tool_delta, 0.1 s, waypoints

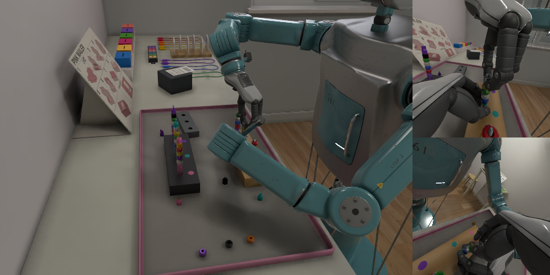R 123 408 727, 0 100 0, 52 0 -85, 11, tips 15 33 124, 23 58 125, 7 59 125. L 120 482 726, 60 67 43, 57 1 -82, 7, tips 15 -36 124, 23 -57 124, 7 -59 124. Base. Camera 547, 1 54 84, 100 -3 0

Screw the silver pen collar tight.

R500500500500500565490t501509497i500497499m499496498 L500500500500500499493t500488496i499505498m500507498 B501500500
